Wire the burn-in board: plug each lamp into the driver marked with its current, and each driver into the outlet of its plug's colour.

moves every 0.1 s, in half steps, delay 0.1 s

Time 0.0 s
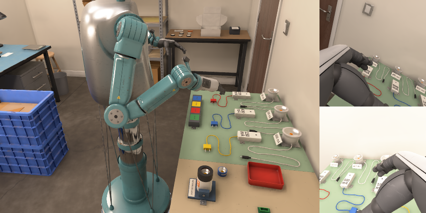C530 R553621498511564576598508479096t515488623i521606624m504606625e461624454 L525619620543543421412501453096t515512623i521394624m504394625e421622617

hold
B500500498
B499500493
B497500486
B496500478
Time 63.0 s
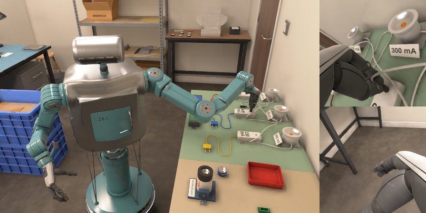C530 R399709446573568509488526404096t515488623i521606624m504606625e341687531 L629679558500600500427500432000t514461624i524450625m506444626e553656507

Lt501520501i500478500m500482500
Lt500513500m500489500
hold
hold
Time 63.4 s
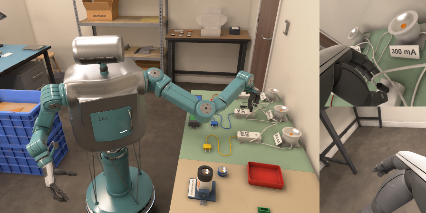C530 R399709446573568509488526404096t515488623i521606624m504606625e341687531 L629679558500600500427500432038t515480624i524427626m506426625e553656507

hold
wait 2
L500498500
L500496500
L498490500
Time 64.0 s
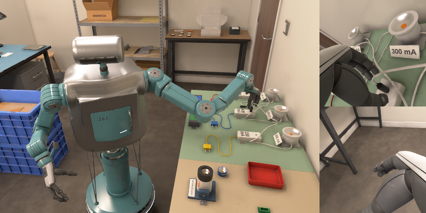C530 R399709446573568509488526404096t515488623i521606624m504606625e341687531 L629678558500600500427500432040t515481624i524426626m506426625e553656507

L496484502
L494472501e505482494
L490462501
L477454504
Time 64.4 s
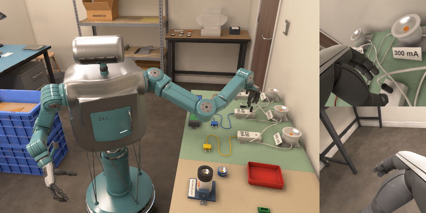C530 R399709446573568509488526404096t515488623i521606624m504606625e341687531 L628673558500600500427500432040t515481624i524426626m506426625e554653506

L463450508
L449438509
L441428510
L447436508
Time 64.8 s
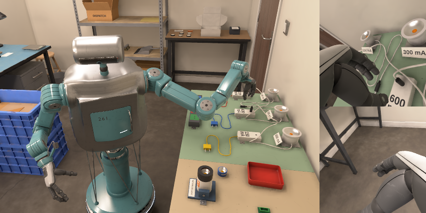C530 R399709446573568509488526404096t515488623i521606624m504606625e341687531 L618660560500600500427500432040t515481624i524426626m506426625e554649504

L461454506
L481476504
hold
L500500500
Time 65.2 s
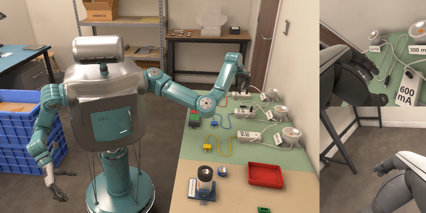C530 R399709446573568509488526404096t515488623i521606624m504606625e341687531 L613654561500600500427500432040t515481624i524426626m506426625e554647503

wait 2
L500502504500496500500
L502504520496484496500e502484496
L503508547493462491500e507464495
L503514569490442485500e509444495
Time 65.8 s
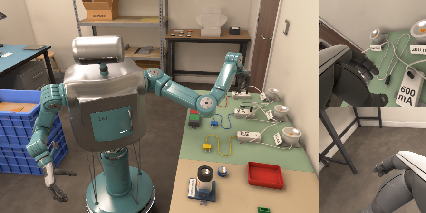C530 R399709446573568510488526404096t515488623i521606624m504606625e341688531 L613655564502600498433500426040t515481624i524426626m506426625e555643503

L502524581490432483500e510436499
L500530576492434483500e508430501
L504530561496446483500e508434505
L504524541499462486500e504450502
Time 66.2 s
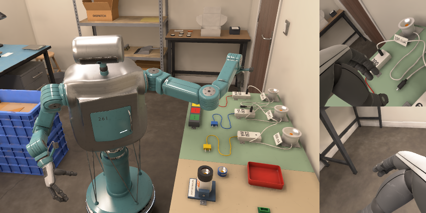C530 R399709446573568509488526404096t515488623i521606624m504606625e341687531 L614660579515599495472499404040t515481624i524426626m506426625e556629503

L504516523501480492500e502472502
L503506508500492496500
hold
hold
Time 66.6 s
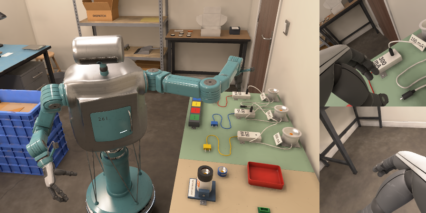C530 R399709446573568509488526404096t515488623i521606624m504606625e341687531 L615662583521598497485500401040t515481624i524426626m506426625e557626504

hold
L502516498501498506500
L506532497503496512500
L512544497502494518500
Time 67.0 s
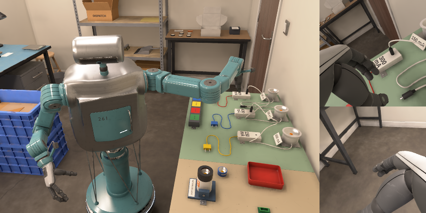C530 R399709446573568510488526404096t515488623i521606624m504606625e341687531 L616665583517599498486500401040t515481624i524426626m506426625e557628504

L512550497502492522500
L512560499502492522500
L510568499502494518500
L508560499501496512500
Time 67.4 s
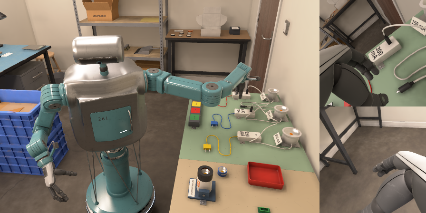C530 R399709446573568510488526404096t515488623i521606624m504606625e341687531 L618677583502600500492500400040t515481624i524426626m506426625e560635509

L504544498
L502522500
L500508500
hold
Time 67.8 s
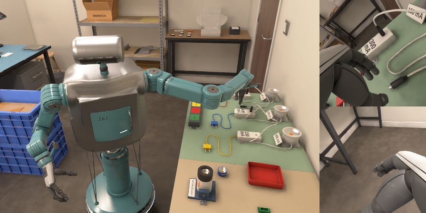C530 R399709446573568510488526404096t515488623i521606624m504606625e341687531 L618683582500600500492500400040t515481624i524426626m506426625e560638511

hold
hold
L514502497500502500500t500494501i500507500m500506500
L528506497t500489501i500512500m500512500
L533512495502502500500t500488500i500509500e508500519
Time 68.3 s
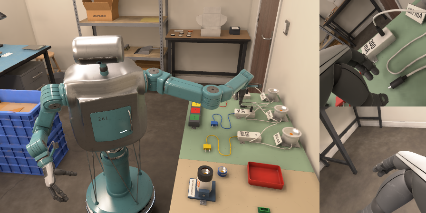C530 R399709446573568510488526404096t515488623i521606624m504606625e341687531 L620684582500600500492500400034t515478625i524429626m506429626e561639512

L528518497500502498500t500494500i499507500m500506500
L521522496500502498500t500498499i499503499m500501499
L512524499t500494499i499505499m500503499
L506522499t500499500i500501500m500501500
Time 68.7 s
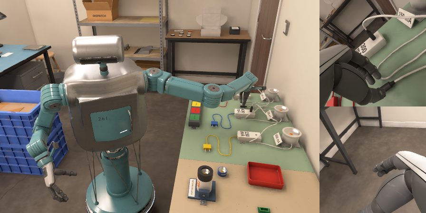C530 R399709446573568510488526404096t515488623i521606624m504606625e341687531 L625688581500600500491500400017t516470624i523438625m506437625e562640515

L502518500t500496499i500502500m500503500
L500512500t500501500i500498500m500499500
L500508500i500499500
L500504498m500499500
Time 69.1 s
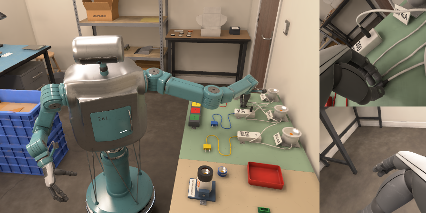C530 R399709446573568509488526404096t515488623i521606624m504606625e341687531 L625691581500600501490501400012t516467624i523439625m506439625e562641516

L498502496
L499500494
L499500494
L500502496500498500500
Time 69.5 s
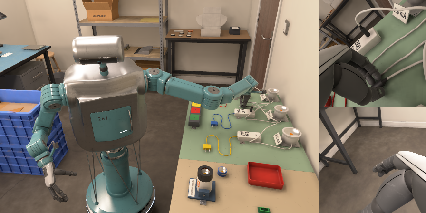C530 R399709446573568509488526404096t515488623i521606624m504606625e341687531 L625691581500600501490501400014t515468624i523439625m506438625e561642515

L500504498500494500500
L500506500500494500500
L500504500500496500500
hold
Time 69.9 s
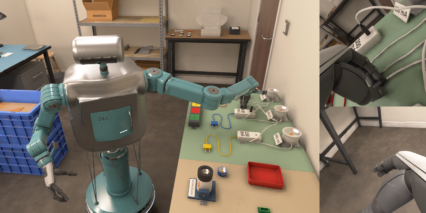C530 R399709446573568509488526404096t515488623i521606624m504606625e341687531 L625692580500600501493501400014t515468624i523439625m506438625e561642516

hold
L500502500t500498500i500503500m500502500
L498502500498498500500t500496500i500505500m500504500
Li500505500m500505500
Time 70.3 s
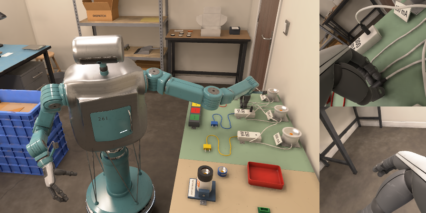C530 R399709446573568510488526404096t515488623i521606624m504606625e341687531 L625692580500600500494500400012t516467624i524441626m506440625e561642516

L500502502t499500500i500502500m501500500
Lt500492497i499504498m500503498
Lt501483494i499507497m499506497
Lt502476491i498510496m499510496
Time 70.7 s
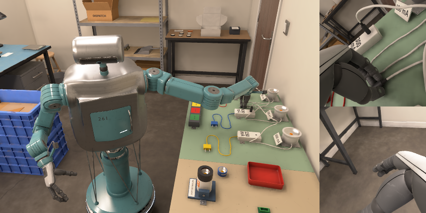C530 R399709446573568510488526404096t515488623i521606624m504606625e341687531 L625692580500600500495500400009t515466624i524442625m507441625e562642516

Lm499510496
Li498511496
L500502500m499510495
hold
hold
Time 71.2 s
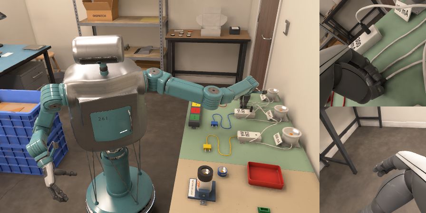C530 R399709446573568509488526404096t515488623i521606624m504606625e341687531 L625692580500600500495500400008t515464624i524442625m506442625e562642516

L496476500
L492446499
L486414499e500456482
L483398494500502500500e498448480
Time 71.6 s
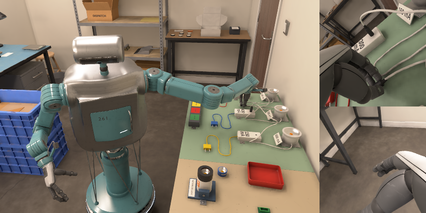C530 R399709446573568509488526404096t515488623i521606624m504606625e341687531 L624685580500600500495500400007t515465624i524442625m506442625e561637514

L481392486500506496500e493446471
L480394478499510492500e484450462
L477406467498518484500e473452447
L478422459496524477500e462454438
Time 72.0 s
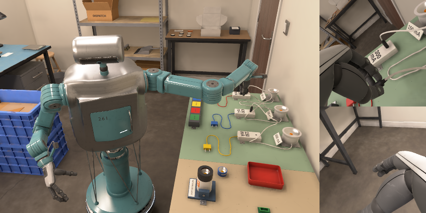C530 R399709446573568509488526404096t515488623i521606624m504606625e341688531 L620663577505600499489499401007t515465624i524442625m506442625e558627506

L477442453497528476500
L479456450495528475500
L480472442493528475500
L482484438493528475500
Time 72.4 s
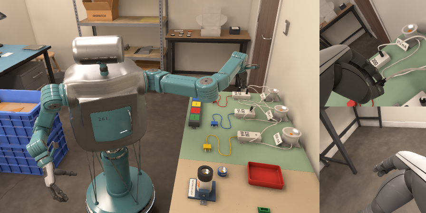C530 R399709446573568509488526404096t515488623i521606624m504606625e341688531 L616652567522597492470499405007t515464624i524442625m506442625e548619493

L483496434490530477500
L483502432488530477500
L485508430486528478500
L485514430486528478500
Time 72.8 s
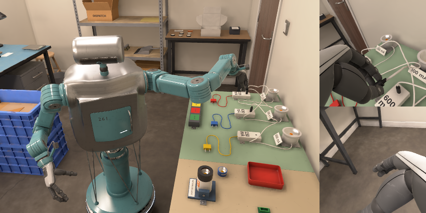C530 R399709446573568509488526404096t515488623i521606624m504606625e341688531 L613650552536591479450500413007t515464624i524442625m506442625e538615484

L487522430484530478500
L489524432484530480500
L493528435482530480500
L494530439482530482500
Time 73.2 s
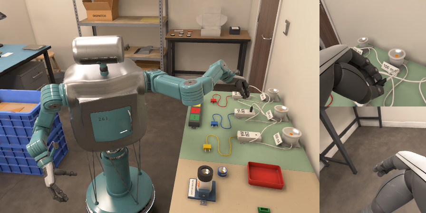C530 R399709446573568509488526404096t515488623i521606624m504606625e341688531 L611654537543582462433500425007t515464624i524442625m506442625e532617480

L494534443480530482500
L498538445480528484500
L502552446479526486500
L504564446483522488500
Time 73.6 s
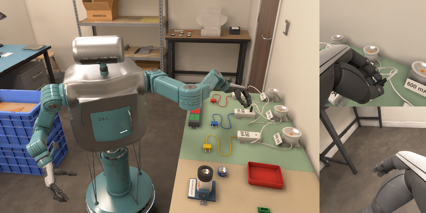C530 R399709446573568509488526404096t515488623i521606624m504606625e341688531 L610662524542570442420500441007t515464624i524442625m506442625e532623479

L506564458489514493500
L507550473e496528498
L503528488e496512498
Le496502498
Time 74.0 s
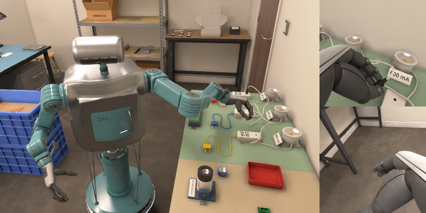C530 R399709446573568510488526404096t515488623i521606624m504606625e341687531 L611673517540564434415499448007t515464624i524442625m506442625e532630479

L500502500
hold
Lt503478492m500509496
L505500494498500498500
L510500485492500495500
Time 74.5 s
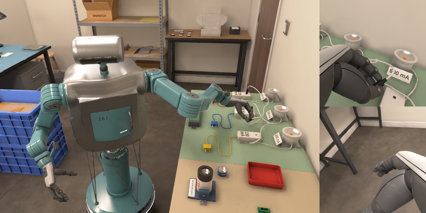C530 R399709446573568510488526404096t515488623i521606624m504606625e341687531 L611674516540564434415499448007t515464624i524442625m506442625e532630479

L514504477485500490500
L515510475475500485500
L514512477468498482500
L512514479466498482500
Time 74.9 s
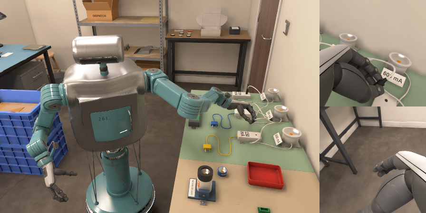C530 R399709446573568510488526404096t515488623i521606624m504606625e341687531 L614674512545551427415499448007t516464624i524442625m507441625e533632479

L512516479468500482500e515516512
L512518481468500482500e517518514
L510518483466500482500e517520514
L508520485466500482500e518526516
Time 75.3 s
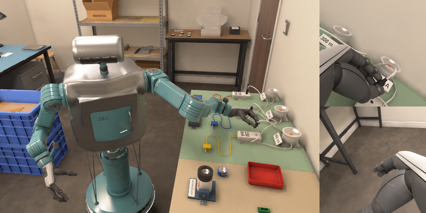C530 R399709446573568510488526404096t515488623i521606624m504606625e341687531 L617677507550527417415497448007t516464624i524442625m507441625e536636482

L507522489473500485500
L505522492483498490500
L502520496
L500516498
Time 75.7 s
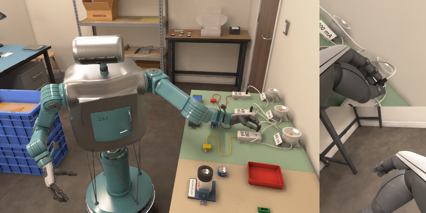C530 R399709446573568509488526404096t515488623i521606624m504606625e341687531 L618680505552507415415496448007t516464624i524442625m507441625e538641484

L500512500
L500508500
L500506500
L500506500
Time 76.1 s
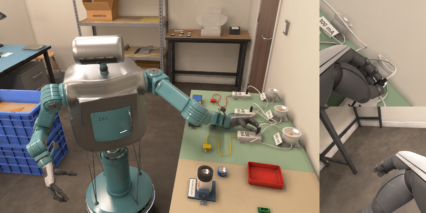C530 R399709446573568509488526404096t515488623i521606624m504606625e341687531 L618683505552508415415496447007t516464624i524442625m507441625e538642484

L500506500
L500508500
L500508500502500502500
Lt502479491i497512495
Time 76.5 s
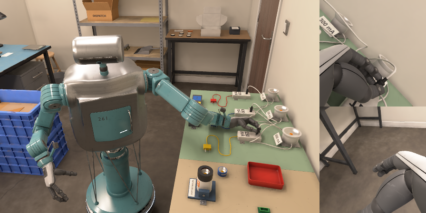C530 R399709446573568509488526404096t515488623i521606624m504606625e341687531 L618683505552507415415496447007t517464624i524442625m507442625e538643485

hold
hold
hold
hold
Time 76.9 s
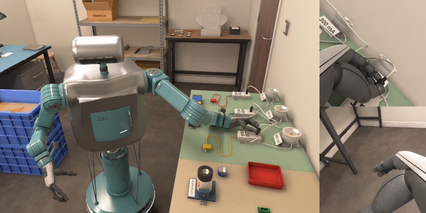C530 R399709446573568509488526404096t515488623i521606624m504606625e341687531 L618684505552508415415496447007t518464624i523441625m507442625e538643485

L500506500500502502500
L500508500502502504500t500479491i499513495
L500510500
L500510500502500504500
